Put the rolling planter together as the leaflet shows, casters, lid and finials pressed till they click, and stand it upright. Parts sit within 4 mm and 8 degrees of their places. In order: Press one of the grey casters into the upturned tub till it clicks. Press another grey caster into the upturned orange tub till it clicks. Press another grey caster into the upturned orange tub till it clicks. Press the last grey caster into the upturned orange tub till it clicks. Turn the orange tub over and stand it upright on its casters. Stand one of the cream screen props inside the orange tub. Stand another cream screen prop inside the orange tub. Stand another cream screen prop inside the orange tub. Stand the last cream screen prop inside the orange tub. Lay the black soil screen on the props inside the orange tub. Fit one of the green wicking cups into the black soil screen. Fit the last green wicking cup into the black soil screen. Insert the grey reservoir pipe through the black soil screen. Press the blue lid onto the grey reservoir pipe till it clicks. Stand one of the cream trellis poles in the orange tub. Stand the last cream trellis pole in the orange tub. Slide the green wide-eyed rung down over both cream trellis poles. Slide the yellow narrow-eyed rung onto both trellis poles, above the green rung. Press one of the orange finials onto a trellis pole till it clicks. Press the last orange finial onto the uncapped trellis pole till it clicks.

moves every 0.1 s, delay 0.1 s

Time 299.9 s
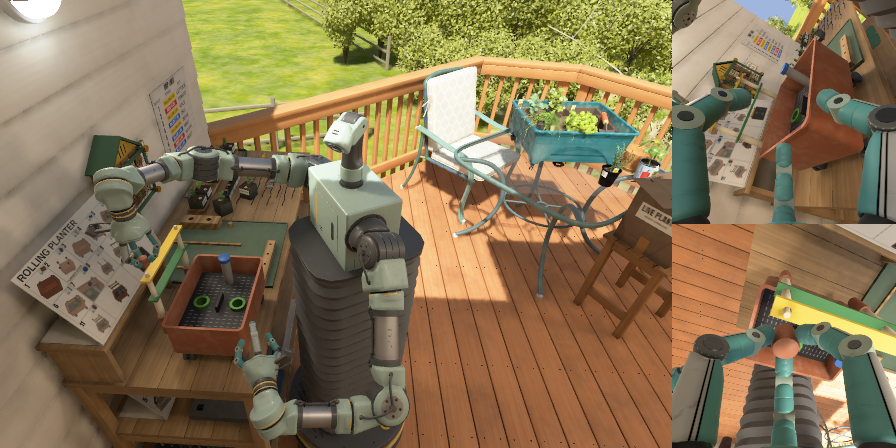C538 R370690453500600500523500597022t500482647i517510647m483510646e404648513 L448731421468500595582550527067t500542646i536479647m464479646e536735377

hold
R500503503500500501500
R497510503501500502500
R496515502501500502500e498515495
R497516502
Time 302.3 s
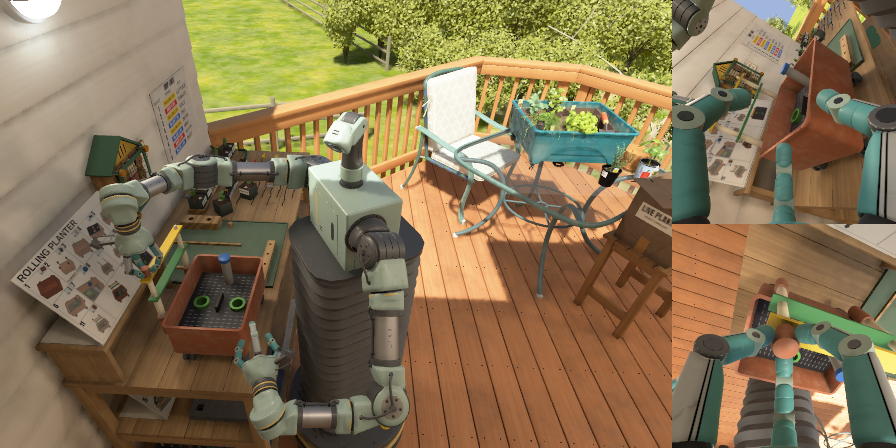C538 R368701454498600502523499597022t500482647i517510647m483510646e402656515 L448731421468500595582550527067t500542646i536479647m464479646e536734377

R501505504t500530482i463479469m536480471
R501507503
R501509503
R500511503501500500500
R500512503
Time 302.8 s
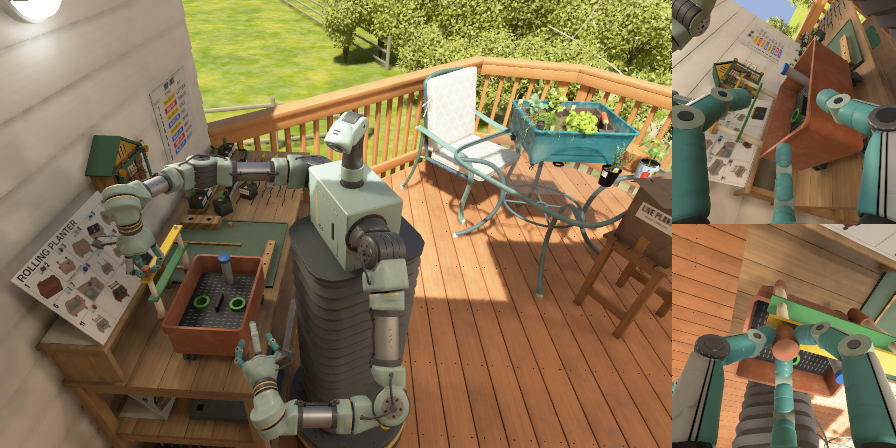C538 R368701454495600501523500597020t500483646i517509645m484509645e401656516 L448731421468500595582550527067t500542646i536479647m464479646e536734377

hold
R500506503
R500501503t500529481i465480472m534481473
R500495503
R500491503
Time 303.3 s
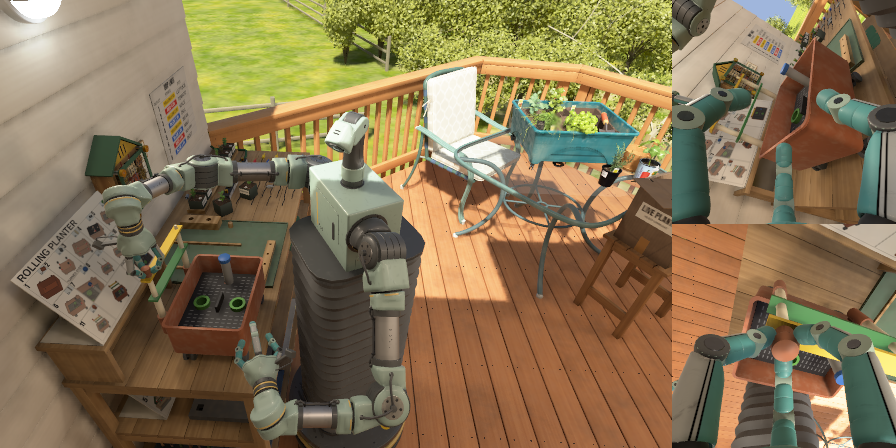C538 R368702454495600502522499597019t500483646i517509645m484508645e401656515 L448732421468500595582550527067t500542646i536479647m464479646e536735377

R501490503
hold
hold
hold
R501497502
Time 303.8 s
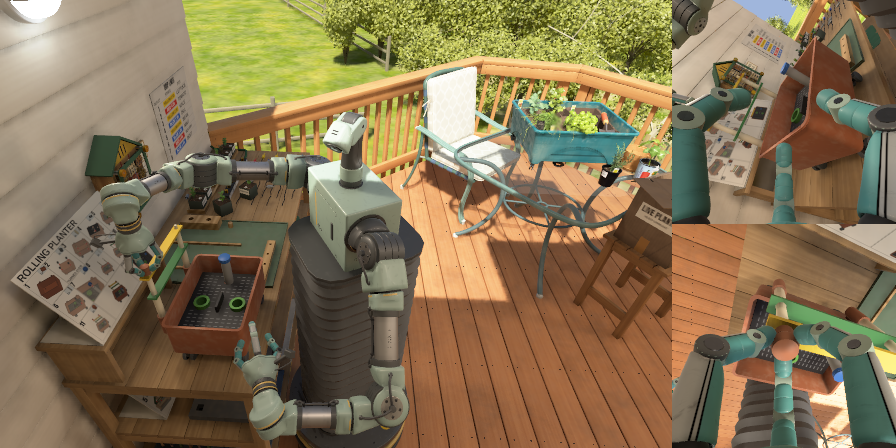C538 R368700454496600503522498597020t500483646i517509645m484508645e402655516 L448731421468500595582550527067t500542646i536479647m464479646e536735377

hold
hold
hold
R502502502
R502505502t500523487i472484481m528485481
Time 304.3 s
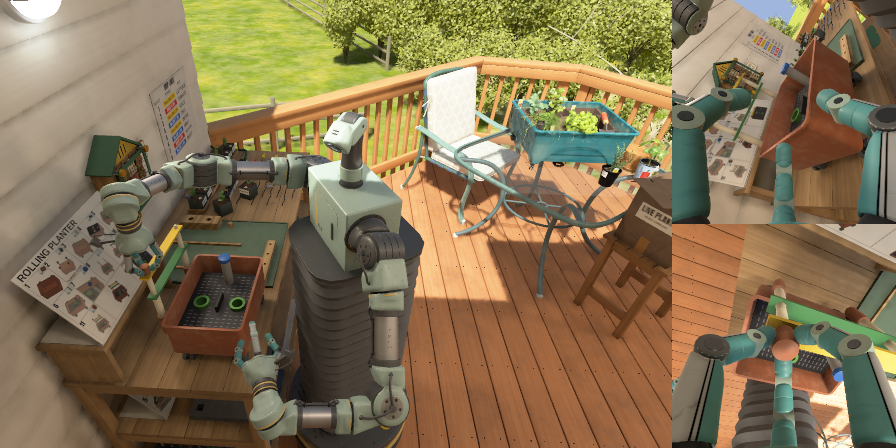C538 R368700454495600503523498597020t500483646i517509645m484508645e402654515 L448731421468500595582550527067t500542646i536479647m464479646e536734377

R502506502t500508496i489494495m511494495
R501504502t500499500i501500500m499500500
Rt500498500i501501500m498501500
Rt500498500i502502500m498501500
Rt500497500i503502500m497502500
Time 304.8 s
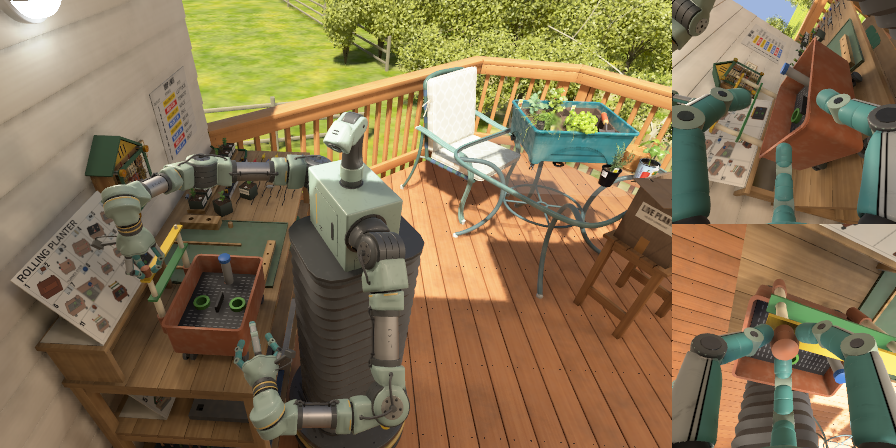C538 R368701454496600503523498597026t500480646i519510646m481510646e401656515 L448731421468500595582550527067t500542646i536479647m464479646e536734377

Rt500492500i506504500m494504500
Rt500493500i504503501m495503501
hold
Rm499501500
R501493502t500499500i501501500m499502500
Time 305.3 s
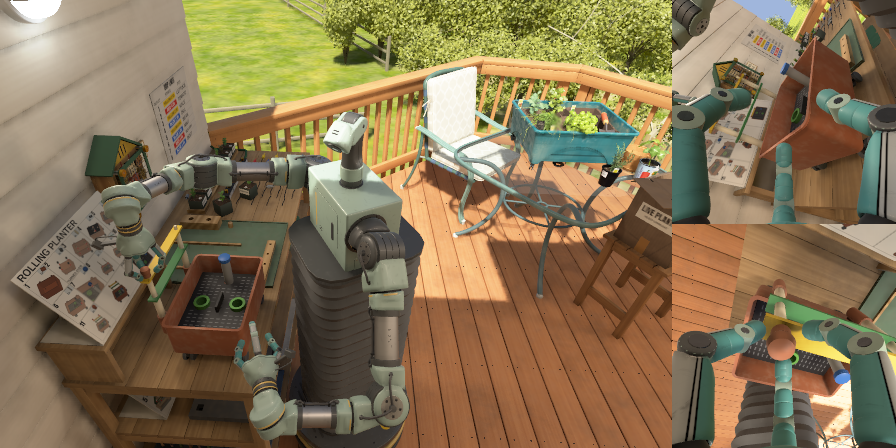C538 R368702454496600503523498597039t500472647i524514647m476513646e401656516 L448731421468500595582550527067t500542646i536479647m464479646e536735377

R501483502t500499500
R504473508500499500500
R508467516500497500500m499500500
R514469532500495500500
R519476547500494499500
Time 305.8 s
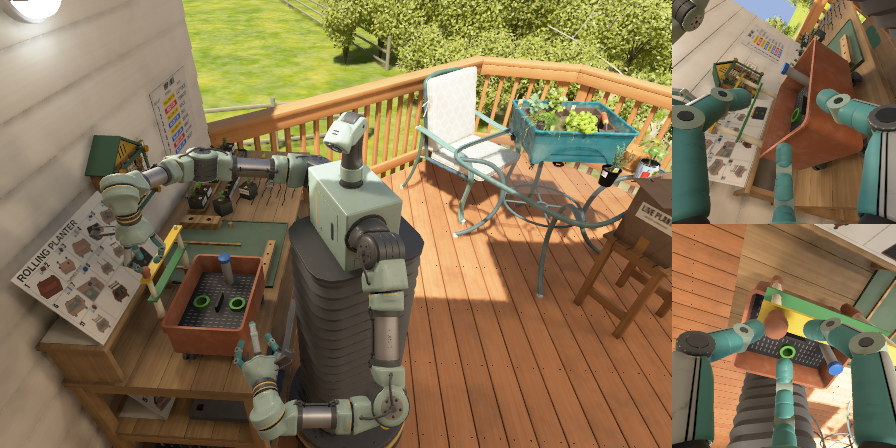C538 R370692458495600503520498598041t500471647i525515647m475514646e402649520 L448731421468500595582550527067t500542646i536479647m464479646e536734377

R524484559499493499500e490499562
R526491565500493499500
R526495566500492499500
R526498566500492499500
R526501565500492498500
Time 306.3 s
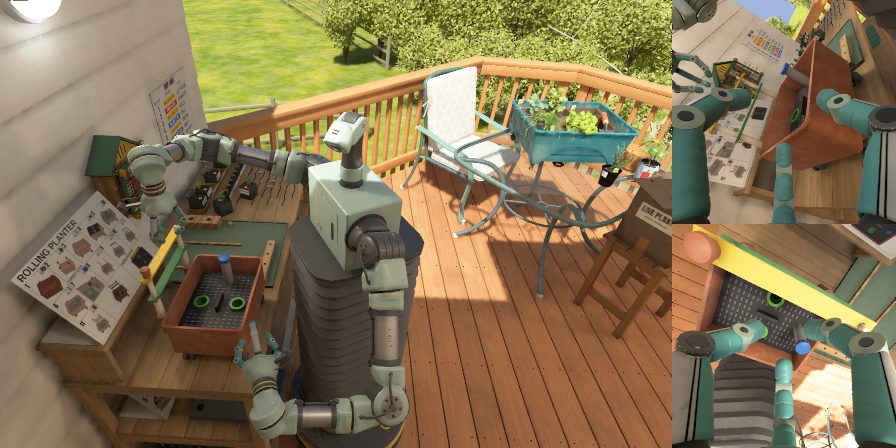C538 R380688485496600501509499600042t500471647i525515647m475514646e399649550 L447731421468500595582550527067t500542646i536479647m464479646e536735377

R526504565500492498500
R526507565501492498500
R526509566501492499500
R526513565501492499500
R525517563500492499500
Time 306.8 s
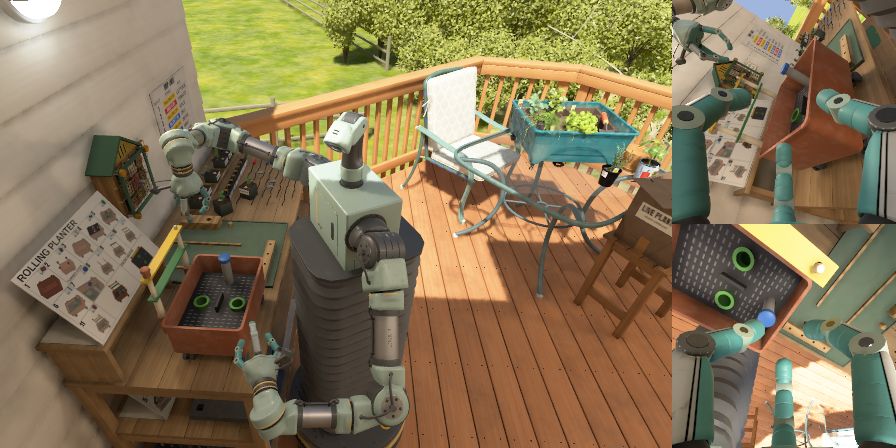C538 R391691513497600501497499600042t500471647i525515647m475514646e405653578 L448731421468500595582550527067t500542646i536479647m464479646e536735377

R524522561500492499500
R524527558500493499500
R523534555500493499500
R521540550500492499500
R519547544500492499500
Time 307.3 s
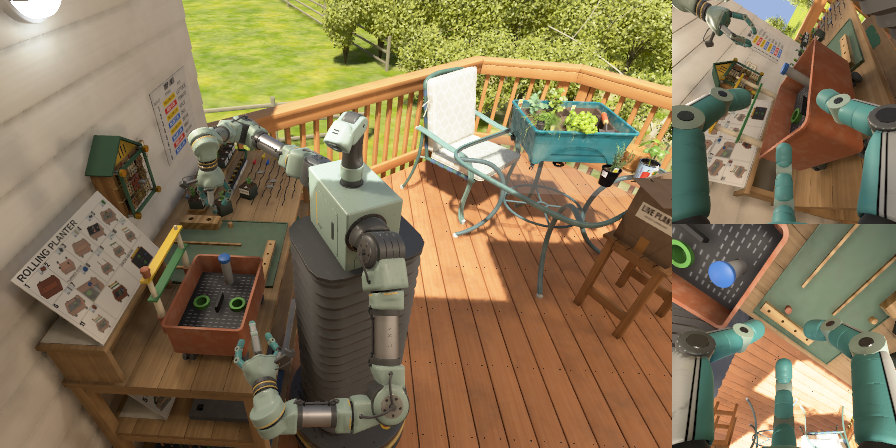C538 R399702535497600500486499599042t500471647i525515647m475514646e416661599 L447731421468500595582550527067t500542646i536479647m464479646e536735377

R517553538501492499500
R514558531501493499500
R512561525500493499500
R510563519500493500500
R510565515500492500500
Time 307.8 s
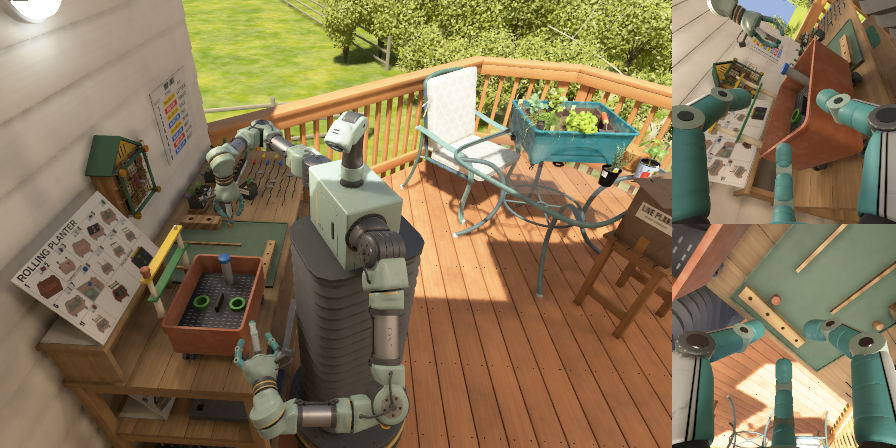C538 R405727550499600501475499597042t500471647i525515647m475514646e431671614 L447731421468500595582550527067t500542646i536479647m464479646e536735377

R512565511500492500500
R514565508499492500500
R516565504499493500500
R518565502499493500500
R517561501499493500500
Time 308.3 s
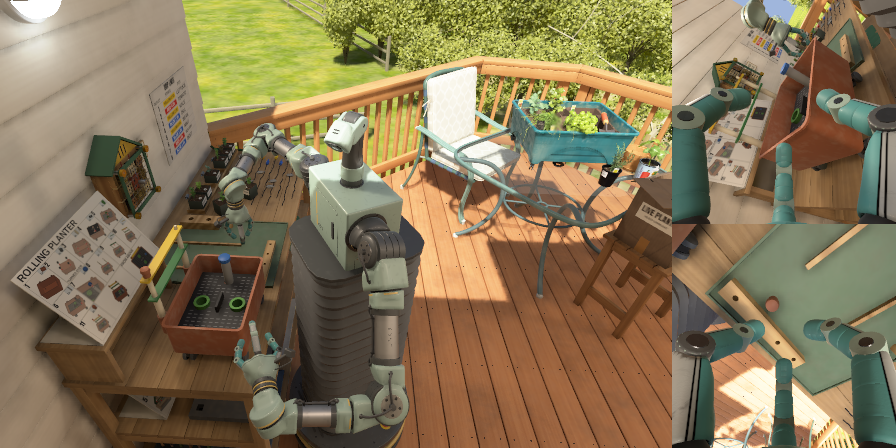C538 R411759554500600500463499593042t500471647i525515647m475514646e435678617 L447731421468500595582550527067t500542646i536479647m464479646e536735377

R515555501499493500500
R512548500500494500500
R511544500500495500500
R508532500
R505518500
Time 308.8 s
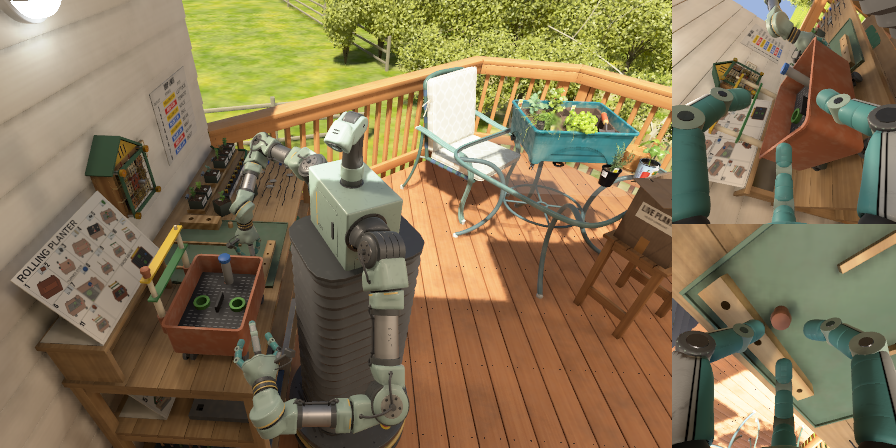C538 R416781554500600500455500589042t500471647i525515647m475514646e431686613 L447731421468500595582550527067t500542646i536479647m464479646e536735377

hold
hold
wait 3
R500498499
R500498498
hold
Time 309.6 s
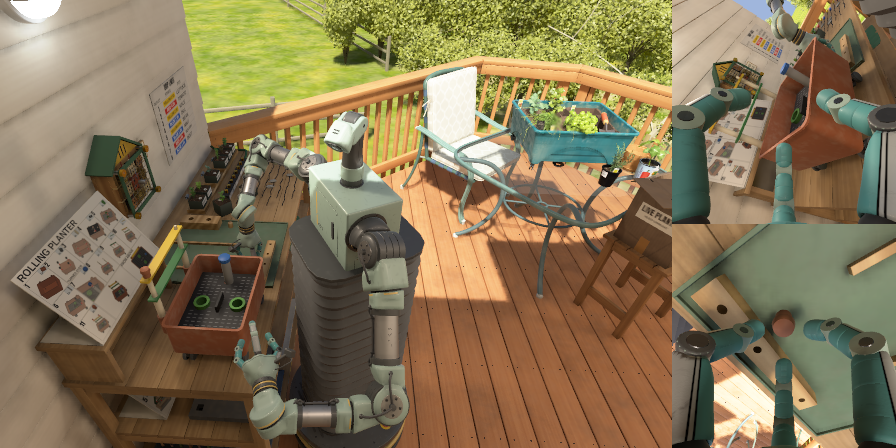C538 R417782554500600500455500589042t500471647i525515647m475514646e431687613 L447731421468500595582550527067t500542646i536479647m464479646e536735377

hold
hold
R501506501500499500500
R500514502
R501520503500499500500
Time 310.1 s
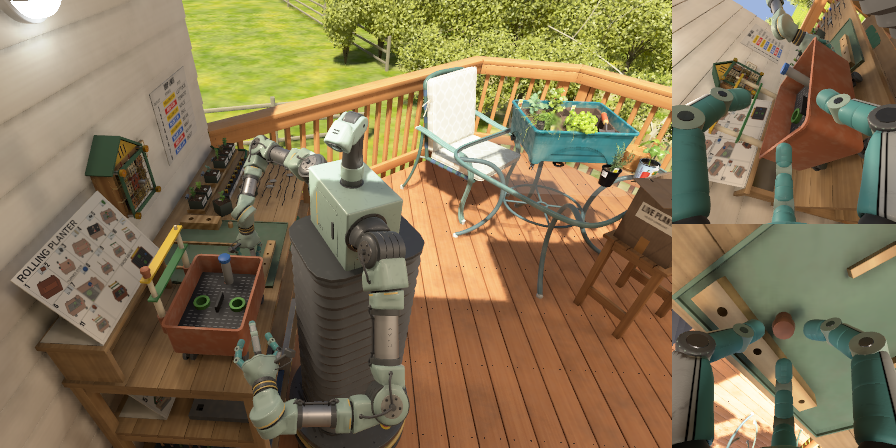C538 R416784554500600500454500589042t500471647i525515647m475514646e430688612 L447731421468500595582550527067t500542646i536479647m464479646e536735377

R501520502t500504500i496497500m503498500
R501516501t500505500m504498500
R501510501t500505500i496497500m504498500
R501505500t500505500i495497500m504498500
Rt500505500i495497500m504498500
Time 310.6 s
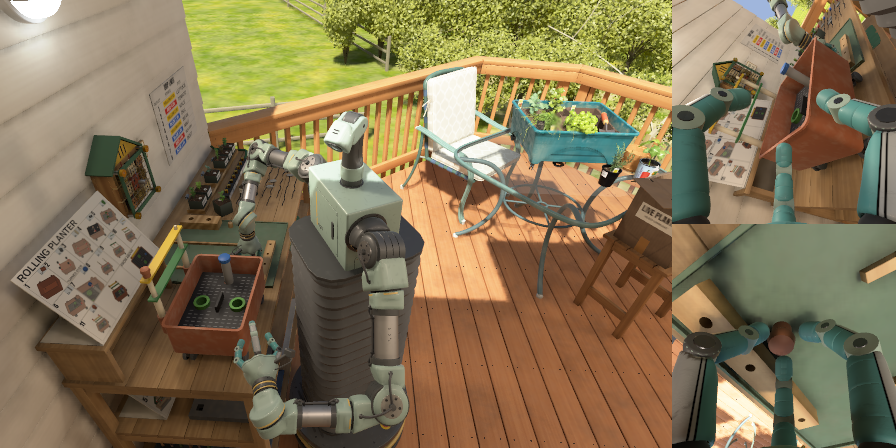C538 R416791555500600500454500589031t500477647i520511647m479512646e429691610 L447731421468500595582550527067t500542646i536479647m464479646e536735377

Rt500505500i495497500m504498500
Rt500505500i495497500m504498500
Rt500501500i498499500m501499500
Rt500504498i495497497m505497498
Rt500507496i491495494m509494495
Rt500509496i489493494m511493494
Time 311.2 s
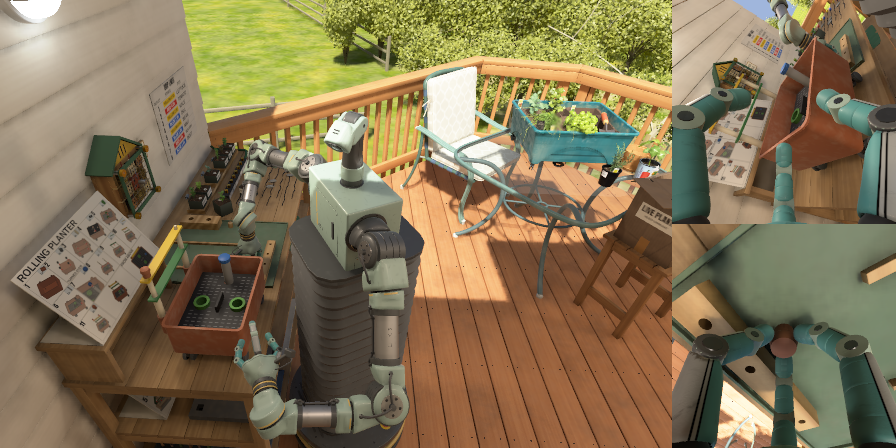C538 R416791554500600500454500589023t500481647i516509647m482511647e429691610 L447731421468500595582550527067t500542646i536479647m464479646e536735377

hold
Ri490494495
R501496500i490495495m510494495
R501491500
R500483500
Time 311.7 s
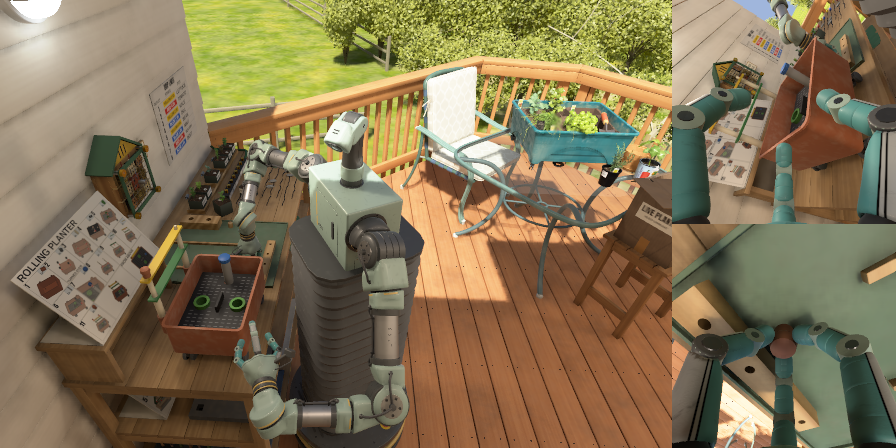C538 R416791555500600500454500589022t500481646i516509646m482510646e429691611 L447731421468500595582550527067t500542646i536479647m464479646e536735377

R499473500500501500500
R497462500500502500500
R495453500500503500500
R492445499500504500500
R490439498500505500500
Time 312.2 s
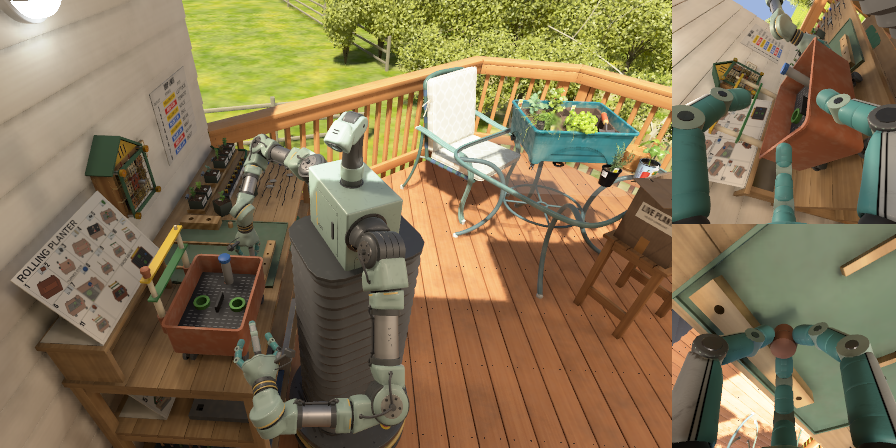C538 R415777555500600500456500590022t500481646i516509646m482510646e433684615 L447731421468500595582550527067t500542646i536479647m464479646e536735377

R488435497500506500500
R488434494500506500500
R487434491500505500500
R486434487500505500500e489486494
R484435483500505499500e482486487
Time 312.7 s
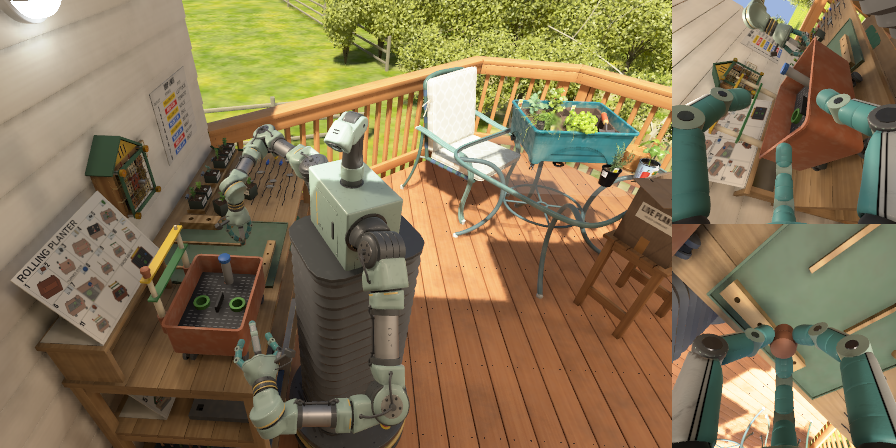C538 R409749552499600500464500593022t500481646i516509646m482510646e434676617 L447731421468500595582550527067t500542646i536479647m464479646e536735377

R482437478501506499500e474487481
R479441474501506500500e469487474
R476444470500506500500e466484469 Le498499499
R473447467500506500500
R471449464500506500500
